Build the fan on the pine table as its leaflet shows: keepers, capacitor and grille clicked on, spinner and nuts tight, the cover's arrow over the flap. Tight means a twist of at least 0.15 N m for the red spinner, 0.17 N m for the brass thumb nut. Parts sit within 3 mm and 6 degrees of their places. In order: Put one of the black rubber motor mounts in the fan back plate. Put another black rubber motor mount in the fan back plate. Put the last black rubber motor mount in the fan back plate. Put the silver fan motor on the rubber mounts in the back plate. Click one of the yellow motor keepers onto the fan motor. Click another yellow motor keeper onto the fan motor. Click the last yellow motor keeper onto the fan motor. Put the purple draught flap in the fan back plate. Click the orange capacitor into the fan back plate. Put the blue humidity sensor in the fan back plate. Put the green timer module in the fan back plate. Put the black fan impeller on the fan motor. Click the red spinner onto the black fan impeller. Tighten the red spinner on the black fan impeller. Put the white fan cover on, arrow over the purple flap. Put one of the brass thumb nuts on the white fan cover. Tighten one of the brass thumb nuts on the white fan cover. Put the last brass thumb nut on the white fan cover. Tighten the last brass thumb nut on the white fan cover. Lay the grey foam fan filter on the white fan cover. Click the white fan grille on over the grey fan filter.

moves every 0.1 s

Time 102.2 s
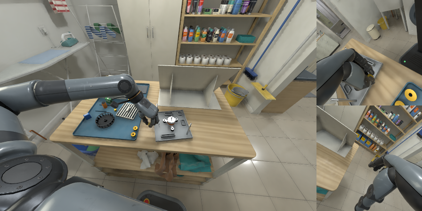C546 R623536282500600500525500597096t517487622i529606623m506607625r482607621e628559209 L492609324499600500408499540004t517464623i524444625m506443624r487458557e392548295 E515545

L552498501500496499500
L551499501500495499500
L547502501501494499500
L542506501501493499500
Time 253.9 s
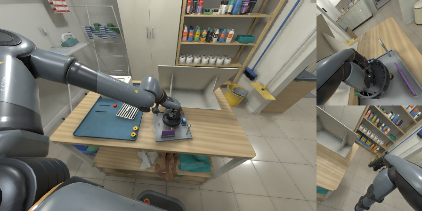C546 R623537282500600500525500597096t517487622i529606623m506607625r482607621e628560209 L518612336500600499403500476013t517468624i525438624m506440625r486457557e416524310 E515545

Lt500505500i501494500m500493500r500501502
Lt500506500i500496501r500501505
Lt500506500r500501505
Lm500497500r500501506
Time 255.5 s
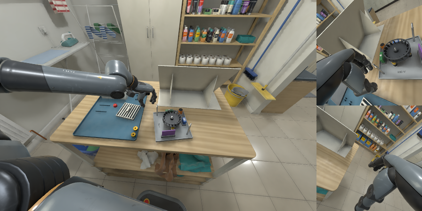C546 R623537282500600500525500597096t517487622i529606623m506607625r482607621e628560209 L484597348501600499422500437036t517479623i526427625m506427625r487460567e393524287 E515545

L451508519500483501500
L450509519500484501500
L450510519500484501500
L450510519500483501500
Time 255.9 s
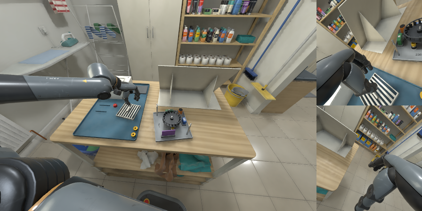C546 R623537282500600500525500597096t517487622i529606623m506607625r482607621e628560209 L462601357500600499440499420036t517479623i526427625m506427625r487460567e386528277 E515545

L451510519501483501500
L451510519501483500500
L452511518500483500500
L454512518500483501500
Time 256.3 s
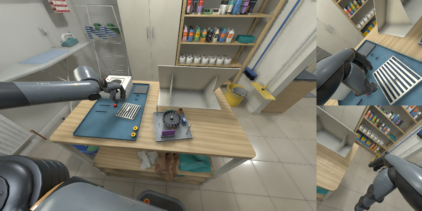C546 R623537282500600500525500597096t517487622i529606623m506607625r482607621e628560209 L441606365501600499463500407036t517479623i526427625m506427625r487460567e384530271 E515545

L459512516500484501500
L469510512501488500500
L480508508501492500500
L490505503
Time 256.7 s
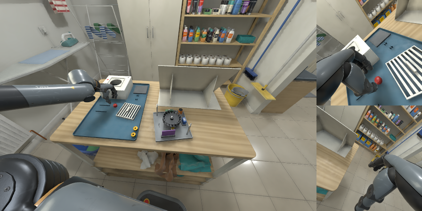C546 R623537282500600500525500597096t517487622i529606623m506607625r482607621e628560209 L429610370501600500479500402036t517479623i526427625m506427625r487460567e383531270 E515545

L498501501500499501500
hold
hold
L501508502
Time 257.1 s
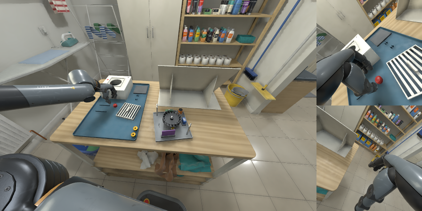C546 R623537282500600500525500597096t517487622i529606623m506607625r482607621e628560209 L429611370500600500479500402036t517479623i526427625m506427625r487460567e383531270 E515545

L501517505
L501522505
L501521503
L500519501
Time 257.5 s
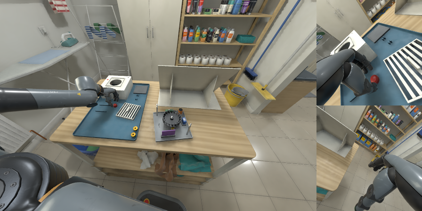C546 R623537282500600500525500597096t517487622i529606623m506607625r482607621e628560209 L429620371500600500479499402036t517479623i526427625m506427625r487460567e385532275 E515545

L500516500
L500513500
L500510500
L500505500
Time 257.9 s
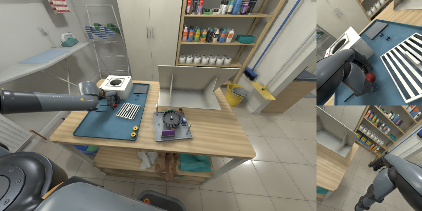C546 R623537282500600500525500597096t517487622i529606623m506607625r482607621e628560209 L429625372500600500479500402036t517479623i526428625m506427625r487460567e385533278 E515545

hold
Li500499500
Lt500497500i500504500m500503500
Lt500495500i499506500m500506500
hold
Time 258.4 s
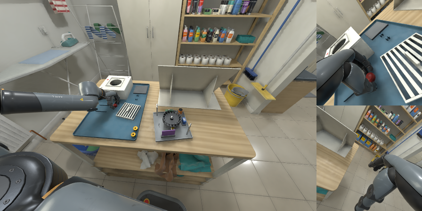C546 R623537282500600500525500597096t517487622i529606623m506607625r482607621e628560209 L429625372500600500479500402029t517477623i526431625m506431625r487460567e385533278 E515545

Lt500495500i499507500m500506500
Lt500496500i499507499m500506499
Lt500496500i499507499m500506499
Lt500499500i499507500m500503500
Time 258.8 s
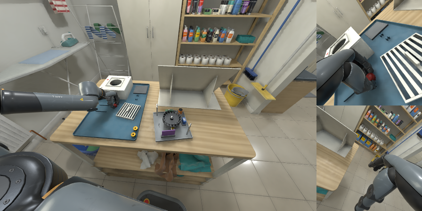C546 R623537282500600500525500597096t517487622i529606623m506607625r482607621e628560209 L429625372500600500479500402020t517473624i525437625m506436625r487460567e385533278 E515545

Lt500498500i500501500m500501500
Lt501490497i500504498m500505498r500500498
Lt502481494i499507496m500508496r500500497
Lt502478493i499509497m500509496
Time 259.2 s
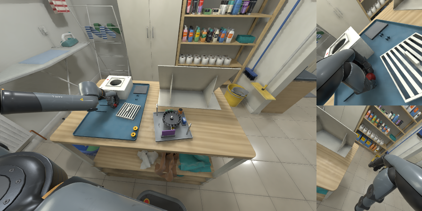C546 R623537282500600500525500597096t517487622i529606623m506607625r482607621e628560210 L429625372500600500479500402017t517471623i525438624m506437624r487460564e385533278 E515545

Li499510497m500510496r500500497
Lr500500497
hold
Lr500500497
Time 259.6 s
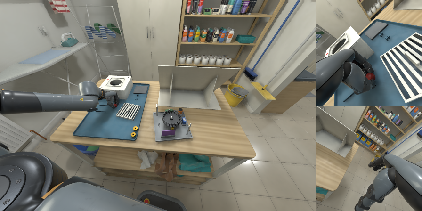C546 R623537282500600500525500597096t517487622i529606623m506607625r482607621e628560209 L429625372500600500479500402017t517471623i525439624m506437624r487460561e385533278 E515545

L500499500
L500490501
L501479501r500499498
L509470499500501500500
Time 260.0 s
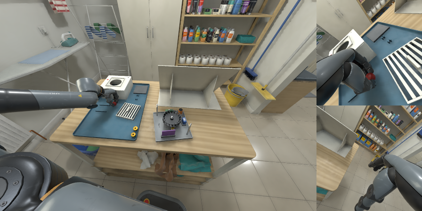C546 R623537282500600500525500597096t517487622i529606623m506607625r482607621e628560209 L430619372500600500479500402017t517471623i525439624m506437624r487459559e385532276 E515545

L519466498500503500500
L532468497500505500500r500499498
L543473495500505500500
L550478492500504500500
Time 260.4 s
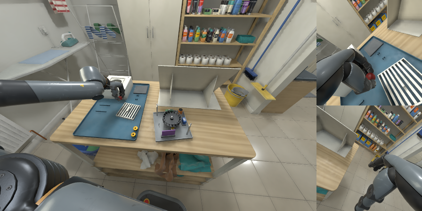C546 R623537282500600500525500597096t517487622i529606623m506607625r482607621e628560209 L445606370500600500472500404017t517471623i525439624m506437624r487458557e385530276 E515545

L552482490500503500500
L552485487e512493520
L552487485499500500500
L551488483500498500500
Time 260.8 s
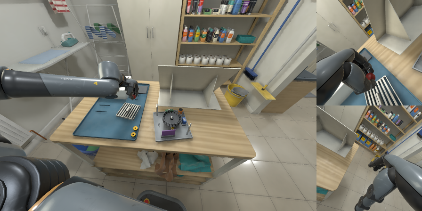C546 R623537282500600500525500597096t517487622i529606623m506607625r482607621e628560209 L465600365500600500471500404017t517471623i525439624m506437624r487458556e390528285 E515545

L551490481500496500500
L551491479500495499500
L550491478500494499500e529490529
L549493476499492500500e533488530
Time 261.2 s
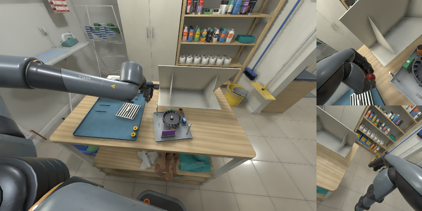C546 R623537282500600500525500597096t517487622i529606623m506607625r482607621e628560209 L490595355500600500480500402017t517471623i525439624m506437624r487458556e400525297 E515545

L549494474499490500500e539489531
L548498471500489500500e545490530
L546501470500487500500e550491528
L541508471500486500500e553495525
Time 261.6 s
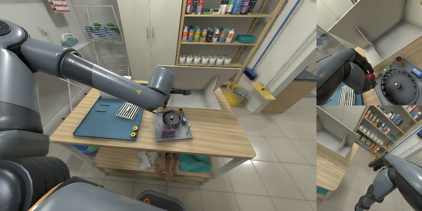C546 R623537282500600500525500597096t517487622i529606623m506607625r482607621e628559209 L511595342500600500498500400017t517471623i525439624m506437624r487458556e419520310 E515545

L534515473500486500500
L521519482500490500500
L510519491500495500500
L502512497
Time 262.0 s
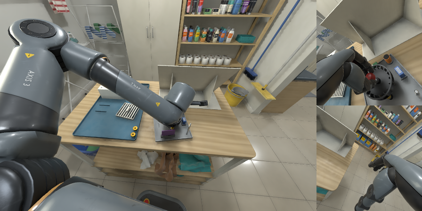C546 R623537282500600500525500597096t517487622i529606623m506607625r482607621e628559209 L519603336499600500511501401017t517471623i525439624m506437624r487458556e435522317 E515545

L499504499
hold
hold
L502504500501500501500
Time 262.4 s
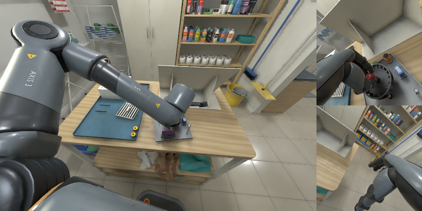C546 R623536282500600500525500597096t517487622i529606623m506607625r482607621e628559209 L519603336500600500511500401017t517471623i525439624m506437624r487458556e436522317 E515545

L503507501501500503500
L503508501501500503500
L502507500
L500504500
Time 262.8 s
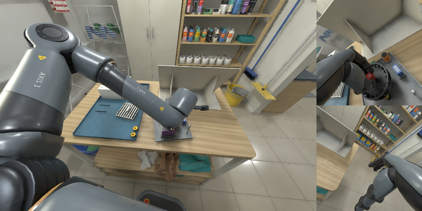C546 R623537282500600500525500597096t517487622i529606623m506607625r482607621e628559209 L520606336496600502511502401017t517471623i525439624m506437624r487458556e439524318 E515545

hold
Lt502482495r500499500
L500501500
hold
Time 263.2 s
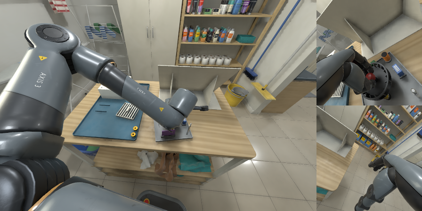C546 R623537282500600500525500597096t517487622i529606623m506607625r482607621e628559209 L519607336496600502511502401017t516471623i525439624m506437624r486457556e439524318 E515545

L500501500499500498500
L500502500498500496500
L500502500
L500501500
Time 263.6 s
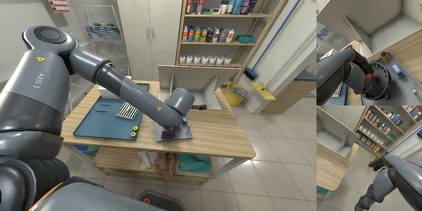C546 R623536282500600500525500597096t517487622i529606623m506607625r482607621e628559209 L520607336500600500511500401017t516472623i525439624m506437624r486457556e438525318 E515545

hold
hold
L500501500500507500500e494497498
L500500500500516499500t503483495i499508497m500509496
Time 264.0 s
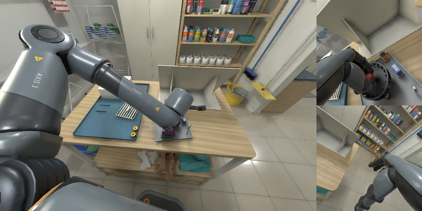C546 R623537282500600500525500597096t517487622i529606623m506607625r482607621e628559209 L519607336500600501503501400017t516472623i525439624m506437624r486457556e436524318 E515545

L500500500500529499500t503484496i499507498m500508497
L501500501500541500500t502485496e464502489
L500500500500547500500i500506498
L500500500500546500500t501485496m500506498e468500485
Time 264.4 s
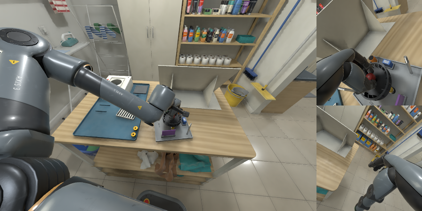C546 R623536282500600500525500597096t517487622i529606623m506607625r482607621e628560210 L520607336499600500445500416017t517472623i525439624m506438624r486457556e423525314 E515545

L501500500500537499500
L501500501500525499500
L501500501500513499500
hold
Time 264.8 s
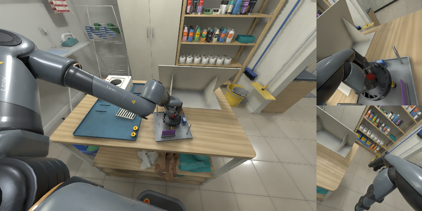C546 R623536282500600500525500597096t517487622i529606623m506607625r482607621e628559210 L520607335501600501421501438017t517472623i525439624m506438624r486457556e416524310 E515545

hold
L501500500500507500500
L500500499500514501500
L500500499499518501500e504487497
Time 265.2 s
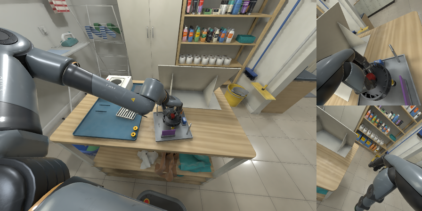C546 R623536282500600500525500597096t517487622i529606623m506607625r482607621e628559209 L519607335500600500413500450017t517472623i525439624m506438624r486457556e416523309 E515545

L501501499499521500500t500488497i500505499m500505498
L501501498500522500500t500489497i500504499m500504498e515475496
L501500499500522500500t500488497i500505499m500505498e519475496
L501500500500522500500t501486496m500506497e510492501
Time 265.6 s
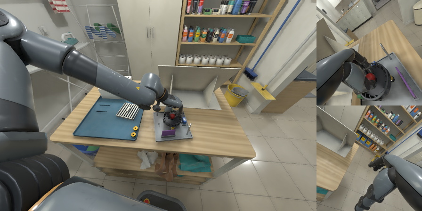C546 R623537282500600500525500597096t517487622i529606623m506607625r482607621e628560209 L519607335500600500403500477018t517473623i525439624m506438624r486457556e421514308 E515545

L501500499500522500500t501485496i500506498e496516507
L500500499500522501500m500506498e490530510
L500500499500523501500t501483495e491535511
L500500499500523500500
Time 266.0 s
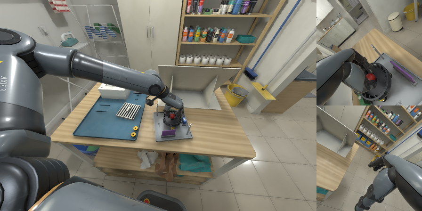C546 R623536282500600500525500597096t517487622i529606623m506607625r482607621e628560209 L519607335500600501401500514017t517473623i525440624m506438624r486457556e418524311 E515545

L500500499499522500500
L501500499499518500500
hold
L501499499
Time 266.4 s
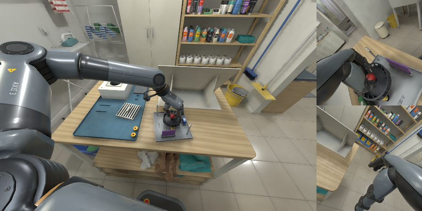C546 R623537282500600500525500597096t517487622i529606623m506607625r482607621e628560209 L519607335501600500406501533017t517473623i525440624m506438624r486457556e419531314 E515545

L501499499500501501500
hold
hold
L500500500500499500500t500491498i500503499m500504499
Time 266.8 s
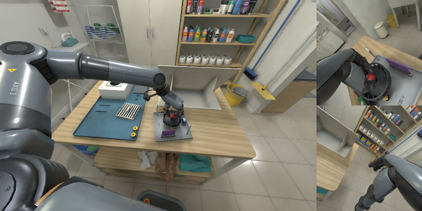C546 R623537282500600500525500597096t517487622i529606623m506607625r482607621e628560209 L519607335500600500406500534017t517473623i525440624m506438624r486457556e419531314 E515545

L499500500500497500500t500499500i500501500m500501500
L500500500500492501500t500501500i500499500m500499500
L500500500500487501500t500502500i500498500m500498500
L500500501500480501500t500501500i500497500m500498500
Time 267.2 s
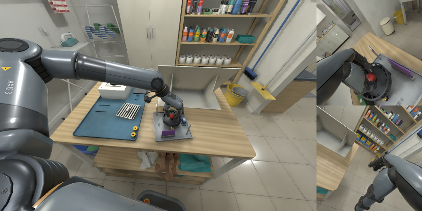C546 R623537282500600500525500597096t517487622i529606623m506607625r482607621e628560209 L519607335500600500402500519022t516475624i525438624m506436625r486457556e418529313 E515545

L500500501500475500500t500502500i500497500m500497500e499478491
L501500500500473500500t500504500i501493500m500494500r500501503
L501500499500473500500t500503500r500502506
L501500499500474500500t501500500r500503507e491504497
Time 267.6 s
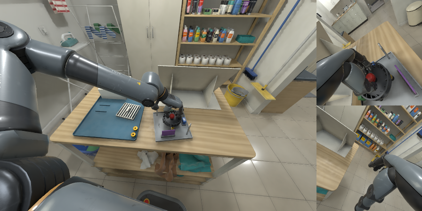C546 R623537282500600500525500597096t517487622i529606623m506607625r482607621e628560210 L519607335499600500402499480031t516478624i526431624m506430625r487459560e418520309 E515545

L500500500500474500500t500499500i500498500r500501506e485523501
L499500502500472499500r500500504
L500500502501465499500r500500503
L501500500500457500500
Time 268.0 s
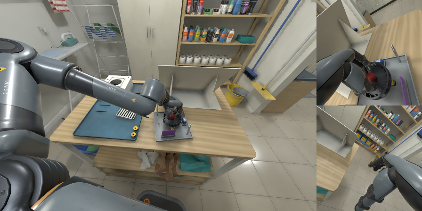C546 R623536282500600500525500597096t517487622i529606623m506607625r482607621e628559209 L520607335499600500423499436031t516477624i526430624m506430625r487460566e414529310 E515545

L502499500500453500500
L501499502500452500500e530503516
L500501502500452500500
L500501501500452500500
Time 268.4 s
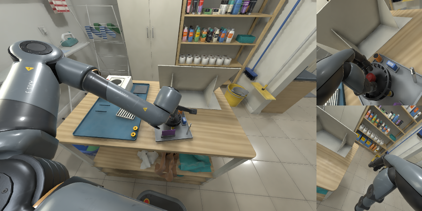C546 R623536282500600500525500597096t517487622i529606623m506607625r482607621e628559209 L520607336501600499485499401031t516477624i526430624m506430625r487460566e425531317 E515545

L500501500500453501500e545501514
L500500500500453502500t500498500i500501500m500502500
L500500501499452502500t500495500i500504500m500505500
L499501500499453501500m500505500e540500504
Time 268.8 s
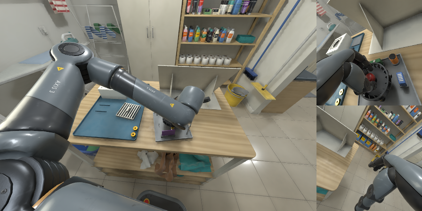C546 R623537282500600500525500597096t517487622i529606623m506607625r482607621e628559210 L519607337501600500554499416026t516475624i525432624m506433625r487460566e443534322 E515545

L499501499499463501500t500495500i500504500m500505500e534488499
L499500499499474501500t500501500i500504500m500504500e527480495
L499500499499486501500m500501500
L500500500500497501500t502490497i500503499m500505498r500500499
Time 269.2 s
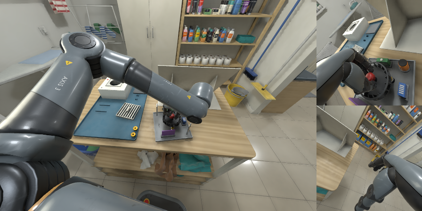C546 R623537282500600500525500597096t517487622i529606623m506607625r482607621e628560210 L519607337500600500578500438022t516474624i525436624m506436625r487460566e453528321 E515545

L500500500t502479494i500506498m500509496r500500497
Lt502479494i500507498m500510496
Lt502480494r500500497
Lt503478493i499508497m500511495r500500497
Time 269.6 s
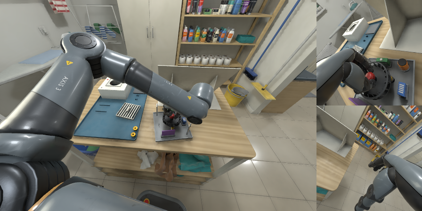C546 R623537282500600500525500597096t517487622i529606623m506607625r482607621e628560210 L519608336500600500577500437017t517470623i525438624m506436624r487460563e454528321 E515545

Lt502480493
Lr500500497
L499499500500503500500t502479493r500500497
L500499501500508500500t503478492
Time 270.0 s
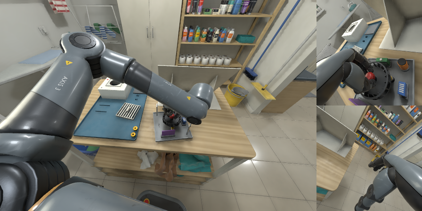C546 R623537282500600500525500597096t517487622i529606623m506607625r482607621e628560209 L519608336500600500575500434016t517470623i525438623m506437624r487460559e453528321 E515545

L500499501500519500500r500499498
L500499501500534499500e477492497
L501499501501544499500
L501499500501547499500t502479493r500499499
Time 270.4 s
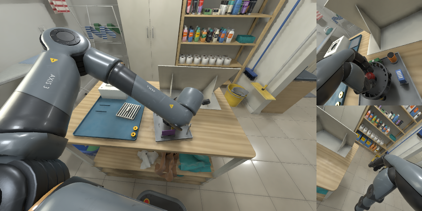C546 R623537282500600500525500597096t517487622i529606623m506607625r482607621e628560210 L519608336500600500532500405016t517470623i525438623m506437624r487459558e444526320 E515545

L501499500500548500500e458497492
L501499500500548500500
L501498500501548499500e456499486
L501498500501548499500t502480493i500506498m500510496r500499499
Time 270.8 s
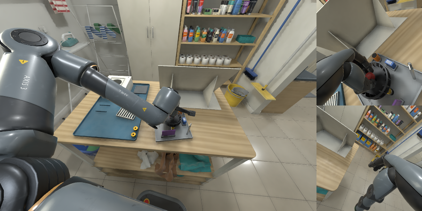C546 R623537282500600500525500597096t517487622i529606623m506607625r482607621e628560210 L519608335499600500461499408016t517470623i525438623m506437624r487458557e427525316 E515545

L501499500500549499500e466499484
L501499500500549499500
L501498500500543499500e488488488
L501498500500533499500e501479491
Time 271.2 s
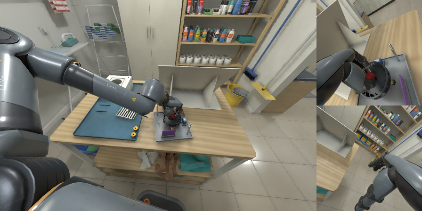C546 R623536282500600500525500597096t517487622i529606623m506607625r482607621e628560209 L519608335499600500413499451016t517470623i525438623m506437624r486457556e417523310 E515545

L502499499500526499500
L502499499500523499500
L501498500500522499500e513483498
L502498500500523500500e504503504
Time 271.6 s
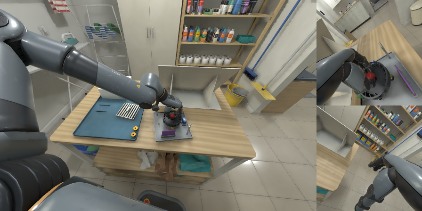C546 R623537282500600500525500597096t517487622i529606623m506607625r482607621e628560209 L519608335500600500402500480016t517470623i525438623m506437624r486457556e421515308 E515545

L502499500500523500500e494523509
L501498500500523499500t501479493i499507498e490532510
L501498500500523500500t500483495i500506499m500508497e493533510
L501498500500523500500t500494499i500502500m500503499
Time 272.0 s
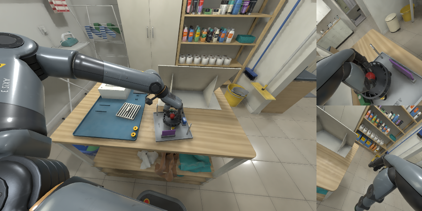C546 R623536282500600500525500597096t517487622i529606623m506607625r482607621e628559209 L519608335499600500402499518017t517470623i525437624m506437624r486457556e418526312 E515545

L501498499500521499500t500501500i500500499m500500499
L501499499499507499500t500501500i500499500m500499500
L501499500499490500500t500501500i500498500m500498500
L501499500500480501500t500501499i500497500m500497500
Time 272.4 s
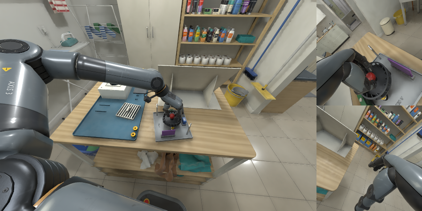C546 R623536282500600500525500597096t517487622i529606623m506607625r482607621e628559209 L519607335500600500402500519022t517474623i525436624m506435624r486457556e418530313 E515545

L501499499500475500500t500503500i500496500m500496500e500475491
L502499499500474500500
L501499500500474500500t500502500i500499500e500483492
L500501499500473500500i500501500e492506497
